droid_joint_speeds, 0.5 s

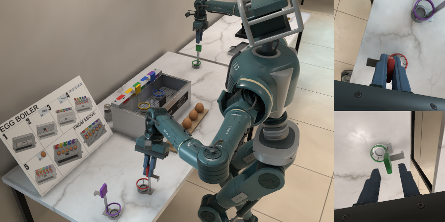R joints 117 69 -122 64 -78 88 -6, 465 -568 162, 0 0 -100, -2 -100 0, 32. L joints 127 91 -133 130 67 -99 125, 315 447 109, 2 39 -92, 100 -6 0, 9. Torso joints 374. Base. Camera -84 1220 1005, 31 -75 -59, -92 -38 -1

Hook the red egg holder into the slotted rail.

[0.00, 0.00, 0.00, 0.00, 0.00, 0.00, 0.00, 0.70, 0.11, -0.03, 0.20, 0.04, 0.18, -0.18, -0.18, 1.00, 0.000, 0.000, 0.000, 0.000]
